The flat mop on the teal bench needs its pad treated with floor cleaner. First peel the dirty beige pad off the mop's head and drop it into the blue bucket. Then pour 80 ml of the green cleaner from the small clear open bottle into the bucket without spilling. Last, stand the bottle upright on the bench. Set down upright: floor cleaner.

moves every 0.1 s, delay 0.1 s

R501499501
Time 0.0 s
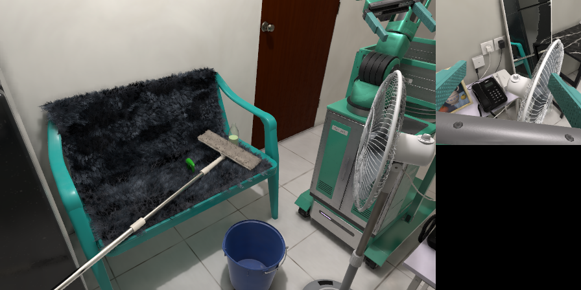C532 R646538473510539408402519497128e718485585

R501499501
R500501502500499502500
R497504503501498504500
R493507504502498507500
R490511505504497510500
R489514508504495512500
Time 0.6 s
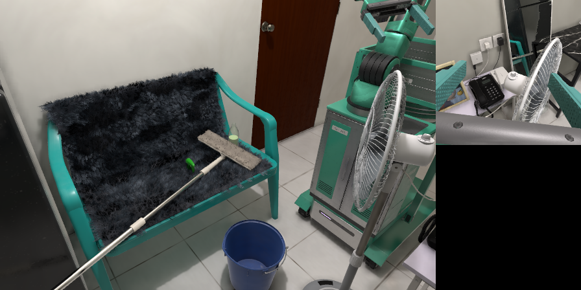C532 R644540474510541409401514496128e717485584

R486518510505493515500
R485521512506492516500
R484522512507491517500e470486484
R483524514507489518500e468485484
R484525516507488518500e468486482
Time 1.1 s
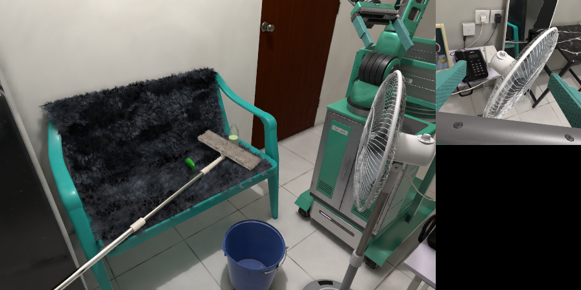C532 R636550478509552415402489483128e711481581

R485526518508486518500e468486480
R486526520508485518500e468486480
R488524520508485516500e468487480
R489524520507484515500e469488480
R491522519507484514500
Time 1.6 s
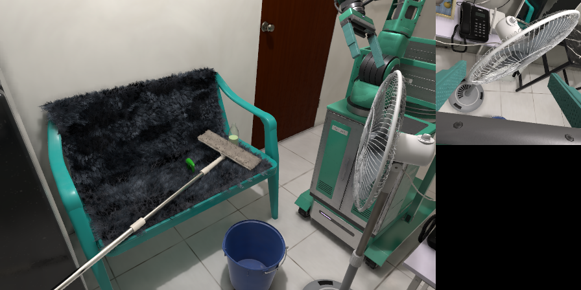C532 R628563487511565425417464457128e703478576

R493520519506485512500
R494518518505486511500
R495515516504487509500
R497512515504489507500
R498508512503492505500
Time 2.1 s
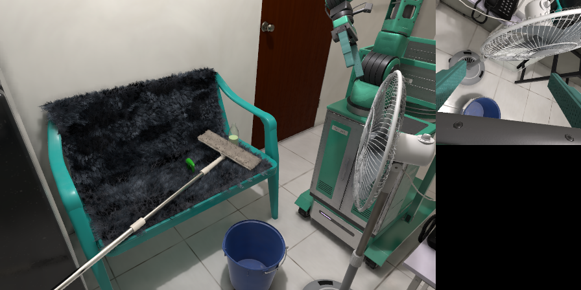C532 R624574496515574434441454434128e697475571

R499505508502494503500
R500503505501496502500
hold
hold
hold
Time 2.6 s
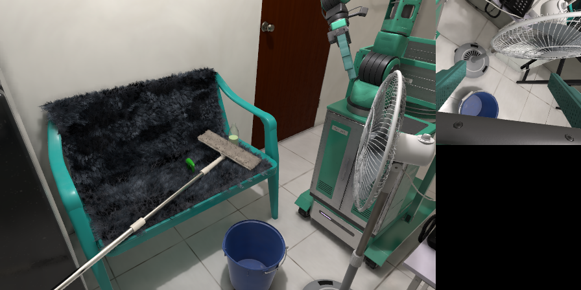C532 R623577500517577438450453427128e694475569

hold
hold
R502498501
hold
hold
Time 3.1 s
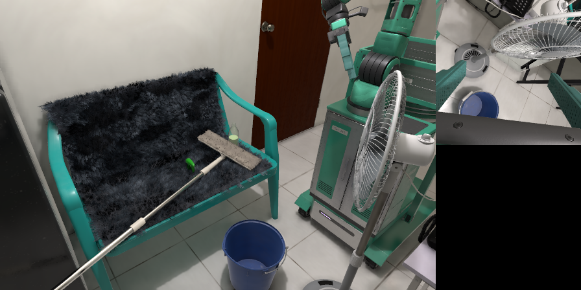C532 R623577500517577438450453427128e695475570

hold
hold
R500500501
R497503500501500501500
R494506500501500502500
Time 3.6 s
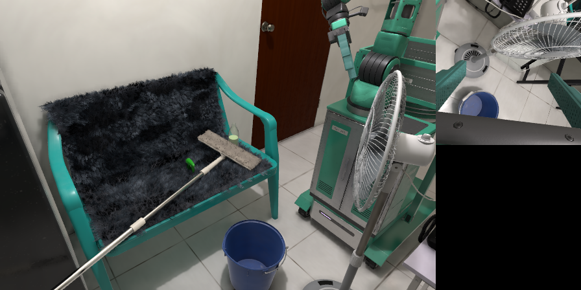C532 R623577500517577438450453427128e695475570

R490509499502499503500
R487513500502499504500
R484517499503499505500
R482521501503499506500
R479524501504498507500
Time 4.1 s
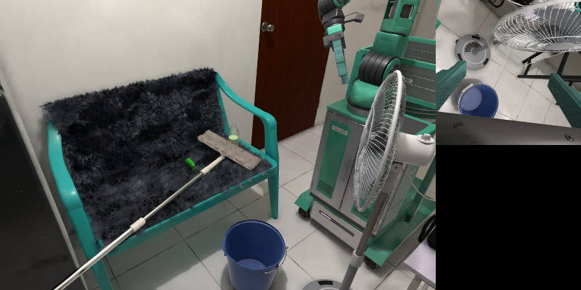C532 R617583499514580441454453425128e689473566

R476528503506497508500
R474531506507496509500
R473534509508495510500
R472538512509494511500
R470541515511492512500
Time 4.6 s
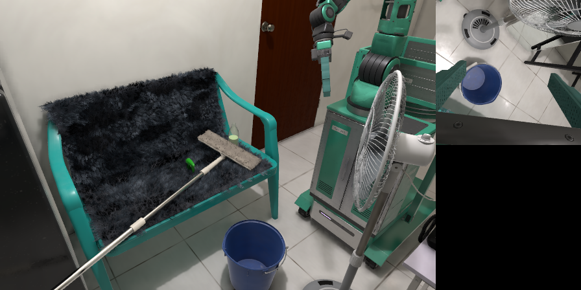C532 R603600502505587452467456417128e673471554

R471543520513491512500
R471544523514489512500
R472546528516487512500
R472547532517485512500e445513464
R475545536519483511500e445516466
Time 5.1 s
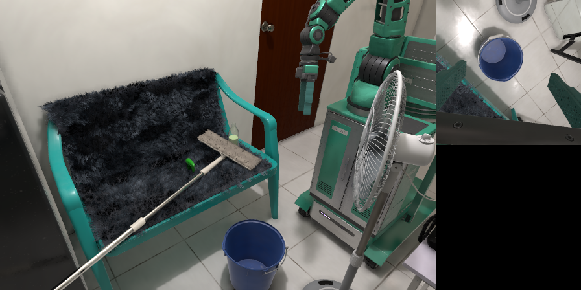C532 R589621511495595471490470405128e658473543

R476544540520481510500e445519466
R478541541521479509500e445522465
R479540543522477507500e445526465
R482537543522475506500e446529467
R483533543523473505500e448532468
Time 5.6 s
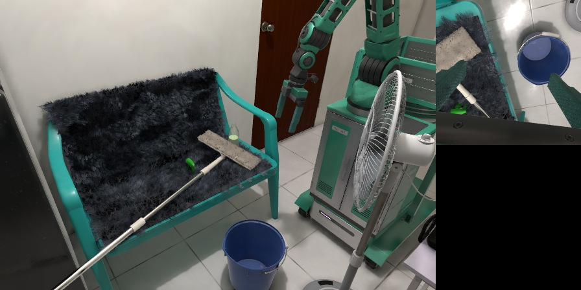C532 R577644531485599501527505404128e635480530

R484530543523471503500e449535470
R485527541524470501500e450538471
R487524538523470499500e452540472
R488521533523470498500e456541474
R488519531522469497500e458543476
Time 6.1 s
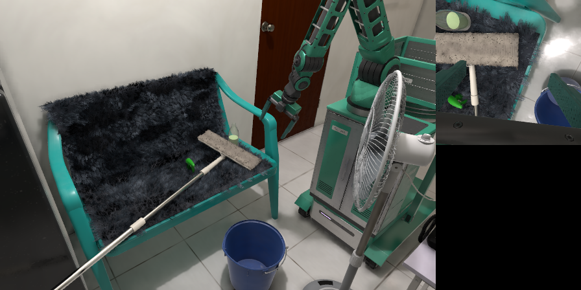C532 R569660552474592529569539439128e613495519

R489518527522469495500e460544478
R491516523521470494500e463544480
R492515518520471494500e467544482
R492514515519471493500e469544484
R493514511518472493500e472542486
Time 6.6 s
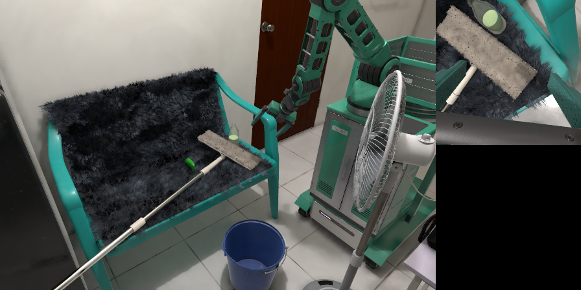C532 R563669564461581544590543501128e596513512

R495513508517474493500e476540487
R496513505516476493500e478539489
R497512503514478493500e482535491
R498512501513479493500e484534492
R499510500511481494500e486530493
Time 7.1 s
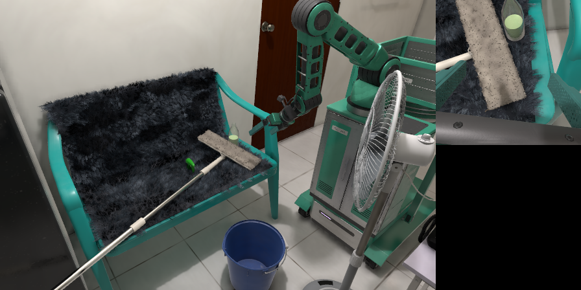C532 R560677568451574546582522552128e585530508

R499510498509483495500e488528495
R500508498508486496500e490524496
R500507498507489497500e492520497
R501505499506491497500
R501504499504493498500
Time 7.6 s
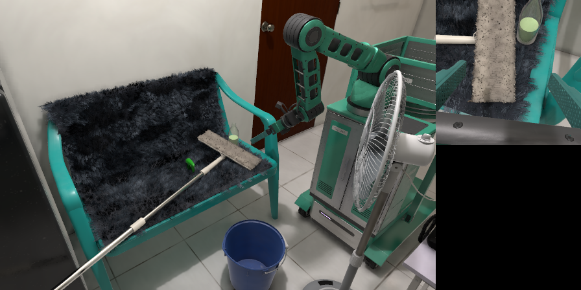C532 R559682567445571544566504575128e580541506

R501502499502496499500
hold
R501499501500499500500
hold
hold
